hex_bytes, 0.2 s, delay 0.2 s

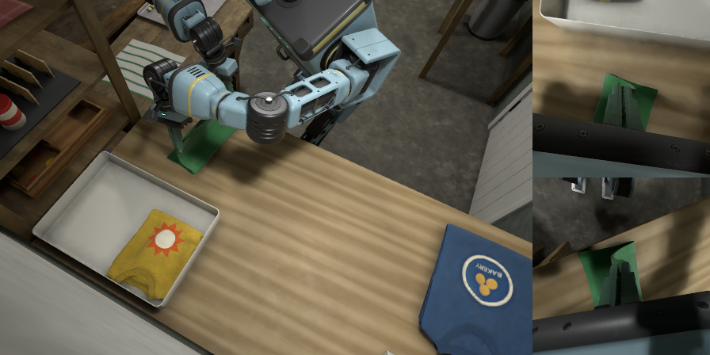R -81 877 767, 26 95 -14, 80 -30 -52, 3. L -223 875 563, 8 90 -42, -85 28 45, 2. Base. Camera 991, 4 89 46, 100 -4 0

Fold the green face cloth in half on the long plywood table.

7EC92D8498C07FF805FFF8066C684B7467EA7FCFFF800800800
